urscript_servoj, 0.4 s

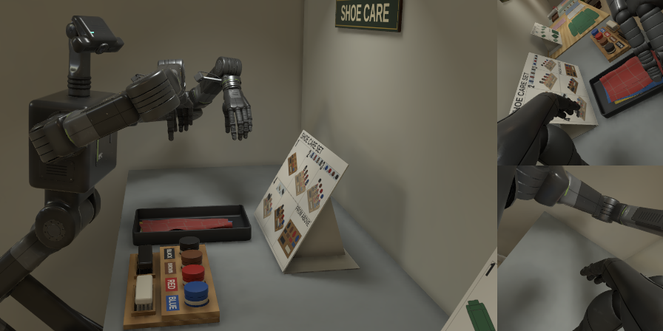R joints 120 22 -84 117 114 -55 6, 281 82 255, 0 3 -100, -4 100 3, 96, tips 15 -12 123, 21 106 124, 4 106 125, -13 107 122, -28 103 103. L joints 87 52 -52 105 104 -85 -16, 446 175 238, 1 -2 -100, -33 94 -2, 96, tips 15 12 123, 21 -105 124, 4 -106 125, -13 -107 122, -28 -105 102. Torso joints 237. Base. Camera 630 -1605 602, -7 96 -25, 100 7 0
servoj([2.0876, 0.3920, -1.4596, 2.0507, 1.9835, -0.9516, 0.1008]) # right
rq_move(0) # right
set_thumb([0.015, -0.012, 0.123]) # right
set_index([0.021, 0.106, 0.124]) # right
set_middle([0.004, 0.106, 0.125]) # right
set_ring([-0.013, 0.107, 0.122]) # right
set_little([-0.028, 0.103, 0.103]) # right
servoj([1.5103, 0.9084, -0.9024, 1.8398, 1.8182, -1.4835, -0.2724]) # left
rq_move(0) # left
set_thumb([0.015, 0.012, 0.123]) # left
set_index([0.021, -0.105, 0.124]) # left
set_middle([0.004, -0.106, 0.125]) # left
set_ring([-0.013, -0.107, 0.122]) # left
set_little([-0.028, -0.105, 0.102]) # left
set_torso([0.237])
set_base([0.000, 0.000, 0.0000])

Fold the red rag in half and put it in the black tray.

servoj([2.1200, 0.3138, -1.4423, 1.9699, 1.9906, -0.9691, 0.1415]) # right
set_index([0.021, 0.105, 0.124]) # right
set_little([-0.028, 0.105, 0.103]) # right
servoj([1.5267, 0.9513, -0.8723, 1.7960, 1.8591, -1.5380, -0.3140]) # left
set_index([0.021, -0.106, 0.125]) # left
